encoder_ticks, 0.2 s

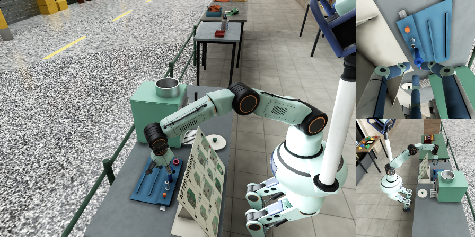R joints -31 49 53 -19 79 86, 552 264 930, 0 -28 -96, 65 -73 22, 26, tips 0 -21 146, 18 11 146, -18 11 146. Torso joints 242. Base. Camera 302 924 1714, 21 -78 -59, -97 -24 -4
1698,2610,2646,1830,2949,3021,26,0,-21,146,18,11,146,-18,11,146,242,0,0,2048

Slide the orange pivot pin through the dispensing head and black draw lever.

1661,2659,2619,1793,2926,3248,26,0,-21,146,19,10,147,-18,11,147,242,0,0,2048
